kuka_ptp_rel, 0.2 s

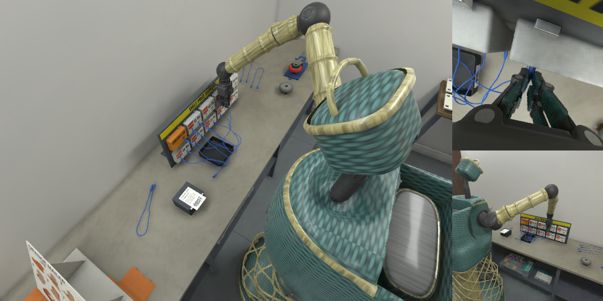R joints 138 47 7 98 -57 -47 17, 715 -544 972, 4 -1 -100, -4 -100 1, 11. Torso joints 711. Base. Camera 147 337 1912, 33 -49 -81, -86 -51 -4

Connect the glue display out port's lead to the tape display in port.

PTP_REL {A1 -1.29, A2 0.00, A3 1.34, A4 -1.54, A5 0.26, A6 -0.74, A7 -0.47}
GRIP(5.8)
SET_base({forward -0.1, left 0.0, turn_left -0.05})
